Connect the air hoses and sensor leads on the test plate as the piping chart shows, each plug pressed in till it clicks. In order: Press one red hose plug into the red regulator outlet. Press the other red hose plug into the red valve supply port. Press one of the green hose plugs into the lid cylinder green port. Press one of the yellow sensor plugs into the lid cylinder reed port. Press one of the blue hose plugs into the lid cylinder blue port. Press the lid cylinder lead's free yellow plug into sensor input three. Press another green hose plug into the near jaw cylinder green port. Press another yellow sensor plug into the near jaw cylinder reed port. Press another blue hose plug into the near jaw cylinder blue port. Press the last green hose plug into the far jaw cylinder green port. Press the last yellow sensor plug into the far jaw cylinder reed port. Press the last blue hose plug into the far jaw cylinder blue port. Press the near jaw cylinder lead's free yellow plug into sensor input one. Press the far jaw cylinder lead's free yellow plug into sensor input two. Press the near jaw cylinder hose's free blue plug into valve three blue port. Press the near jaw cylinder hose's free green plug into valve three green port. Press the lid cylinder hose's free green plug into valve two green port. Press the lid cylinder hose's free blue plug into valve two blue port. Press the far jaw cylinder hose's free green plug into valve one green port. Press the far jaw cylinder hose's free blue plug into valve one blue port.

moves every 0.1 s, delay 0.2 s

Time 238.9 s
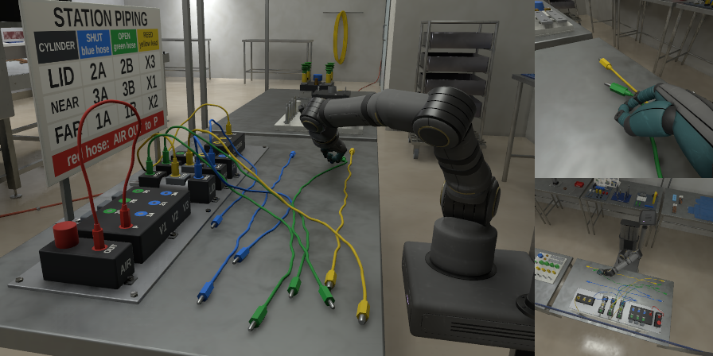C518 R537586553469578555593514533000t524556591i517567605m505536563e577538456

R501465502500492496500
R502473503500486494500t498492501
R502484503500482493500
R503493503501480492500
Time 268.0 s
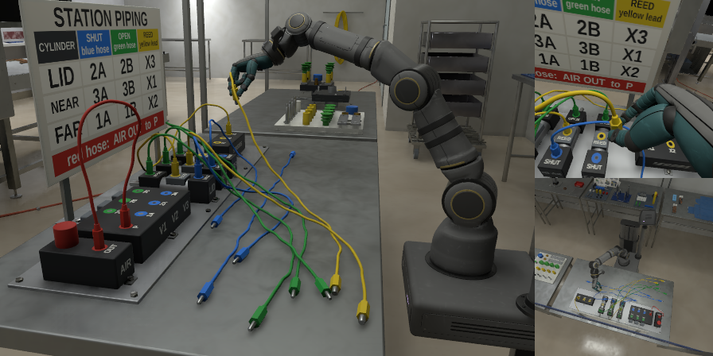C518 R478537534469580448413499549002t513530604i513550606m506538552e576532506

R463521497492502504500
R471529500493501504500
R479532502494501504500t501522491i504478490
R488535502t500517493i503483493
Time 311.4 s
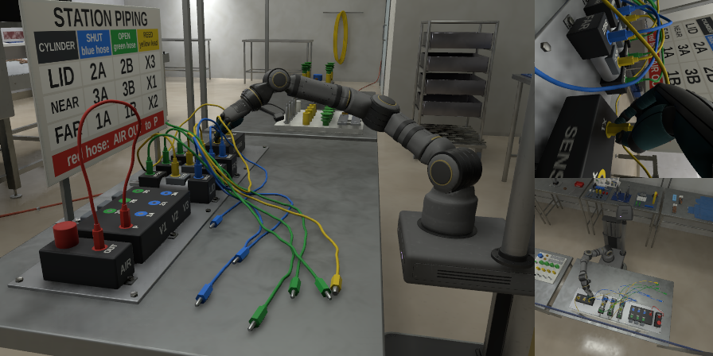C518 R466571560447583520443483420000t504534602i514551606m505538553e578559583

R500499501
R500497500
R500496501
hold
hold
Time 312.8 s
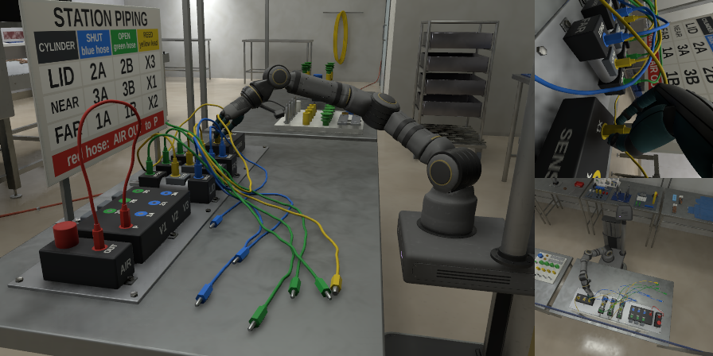C518 R467570560448583521442484420006t511526604i514553605m505537560e578557581

R535453491
R548463488t499501500
R558477487
R563487486e553488518
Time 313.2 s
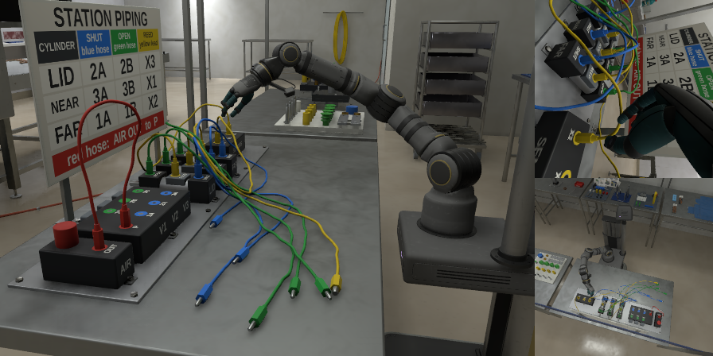C518 R475553557448583521442484420012t513522604i513557606m505536563e582550580

R564493486e553494517
R562494487
R551495490
R538497492
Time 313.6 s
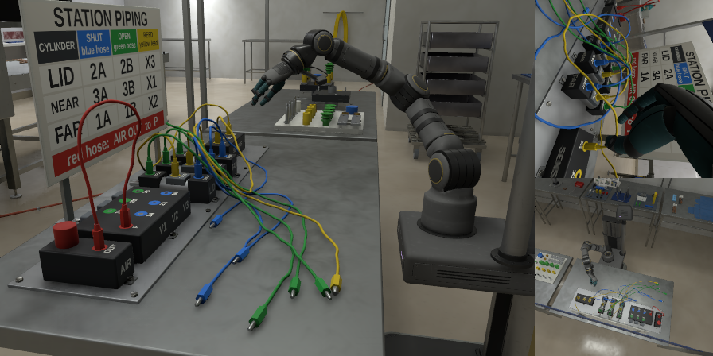C518 R496546552448583521442484420012t513522604i513557606m505536563e601545586

R522499495
hold
hold
hold
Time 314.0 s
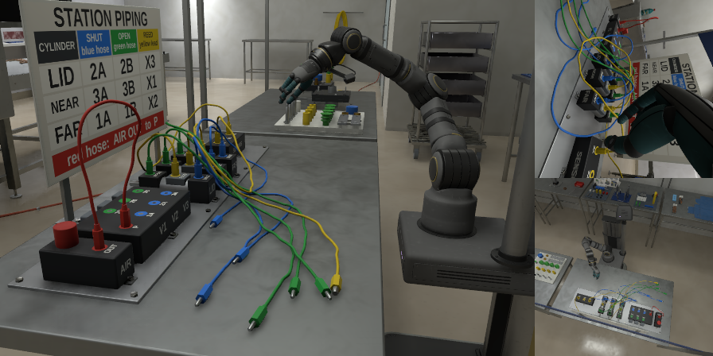C518 R511545549448583521442484420012t513522604i513557606m505536563e613545588

hold
hold
R499500501
hold
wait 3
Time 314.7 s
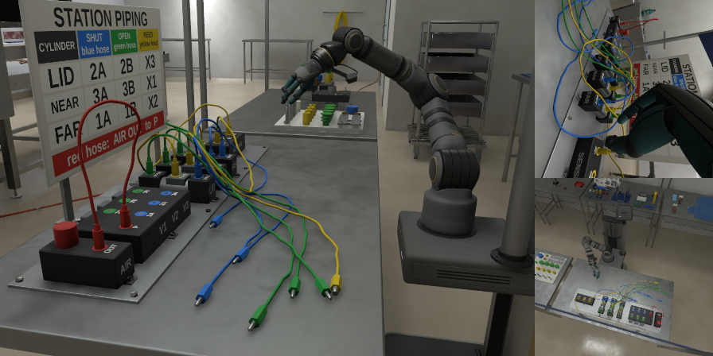C518 R512545549448583521442484420012t513522604i513557606m505536563e613545588

R499501499
R496502495499498500500
R491504489499497500500e494497497
R486505483498496501500e491494494
R482507477497495502500e490491491
R478509471496494503500e488490489
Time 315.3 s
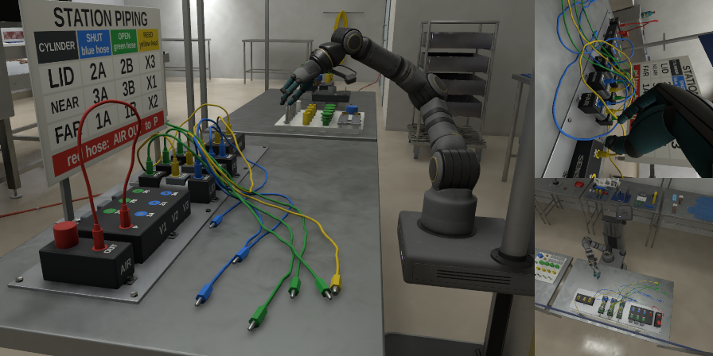C518 R511545548448583520443484420012t513522604i513557606m505536563e612545588

R474511467495494504500e486488486
R471512464495494505500e484487483
R467511463494495507500e483486480
R464510464493497509500e482485477
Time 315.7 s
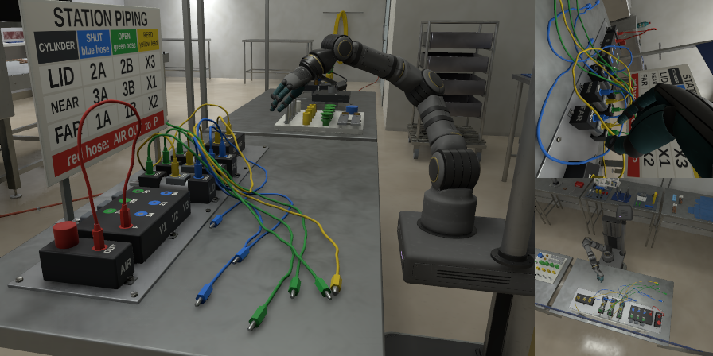C518 R503548538445582513449479417012t513522604i513557606m505536563e608541584

R462507467493500512500e483483474
R460503472494503515500e485482470
R458497478494507518500e486482466
R458490485494511520500e487483462
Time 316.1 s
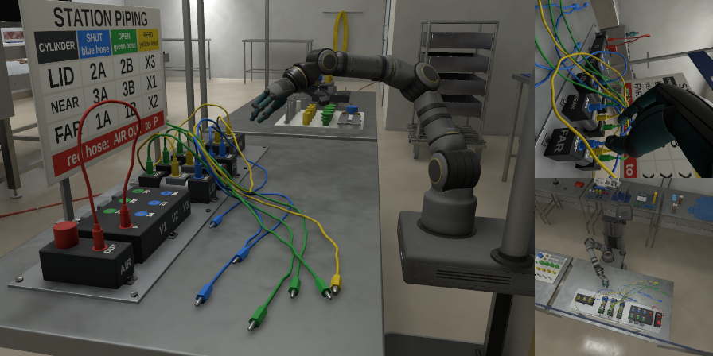C518 R491552524437578504455468417012t513522604i513557606m505536563e602536576

R461484490493513520500
R468481490491513518500
R476485483488511512500
R485495470484506503500
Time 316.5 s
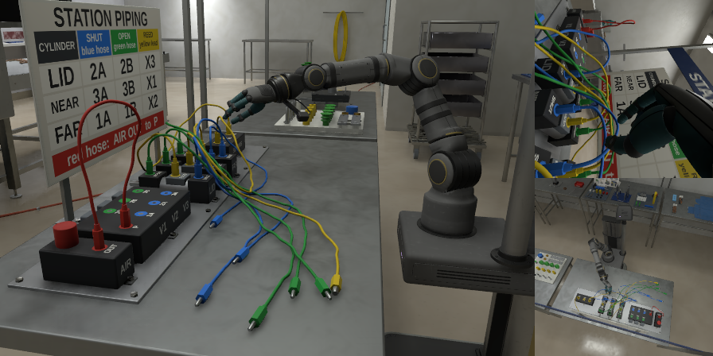C518 R476549518422563507455452424012t513522604i513557606m505536563e597530564

R492506457481501494500
R498515446479497488500
R503519439479496484500
R507519435479495483500
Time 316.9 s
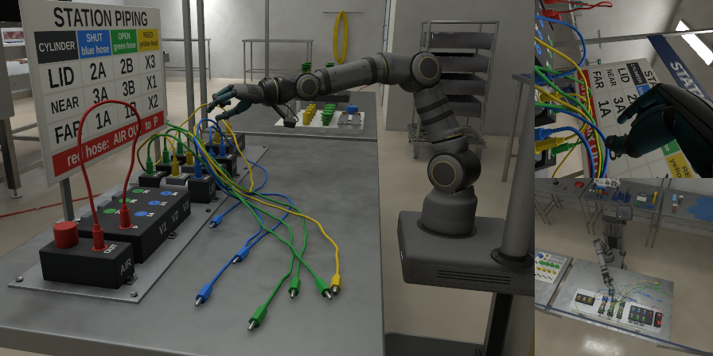C518 R470547509419559503452437438012t513522604i513557606m505536563e593528552

R511517434480495482500
R515514433480495482500
R519510433481496482500
R523506432481497483500
